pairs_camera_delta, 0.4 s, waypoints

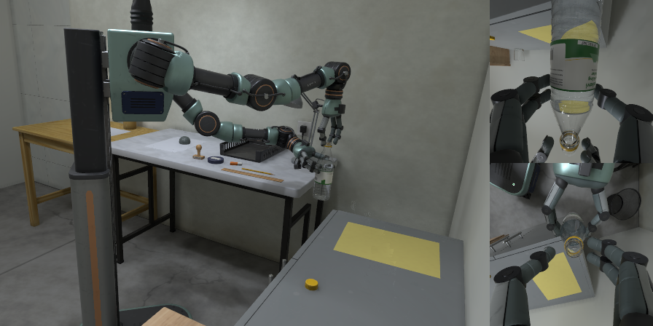R 294 -79 1313, -5 96 29, 69 -18 71, 44, tips 0 -31 146, 12 30 147, -12 30 147. L 286 13 1348, 54 51 -67, 81 -12 57, 51, tips 0 36 145, 12 -33 146, -12 -33 147. Camera 1342, 5 -96 -29

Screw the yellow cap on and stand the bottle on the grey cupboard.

R: position x=+5 y=-19 z=-13 rotation rx=+2.2 ry=-2.8 rz=-1.1 grip=+6 thumb thumb_x=+0 thumb_y=-3 thumb_z=+0 index index_x=+0 index_y=+3 index_z=+0 middle middle_x=+0 middle_y=+4 middle_z=+0 | L: position x=+0 y=-1 z=+0 rotation rx=+0.0 ry=+0.0 rz=-0.1 grip=-15 thumb thumb_x=+0 thumb_y=-19 thumb_z=-5 index index_x=+0 index_y=+15 index_z=-3 middle middle_x=+0 middle_y=+15 middle_z=-3
